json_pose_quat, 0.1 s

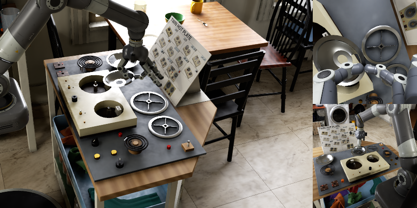R 651 18 1014, 1 0 -100, 82 -57 0, 0, tips 0 -15 158, 30 118 163, 0 8 159, -30 118 163. Base. Camera -41 -1405 2050, 40 70 -59, 89 -45 8
{"arm": {"position": [0.651, 0.018, 1.014], "rotation": [0.000, 0.886, 0.463, 0.005], "gripper": 0.000, "thumb": [0.000, -0.015, 0.158], "index": [0.030, 0.118, 0.163], "middle": [0.000, 0.008, 0.159], "ring": [-0.030, 0.118, 0.163]}, "base": [0.000, 0.000, 0.000]}

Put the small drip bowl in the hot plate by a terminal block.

{"arm": {"position": [0.611, -0.022, 1.016], "rotation": [-0.001, 0.821, 0.571, 0.001], "thumb": [0.000, -0.013, 0.157], "index": [0.030, 0.121, 0.160], "middle": [0.000, 0.005, 0.157], "ring": [-0.030, 0.121, 0.160]}}
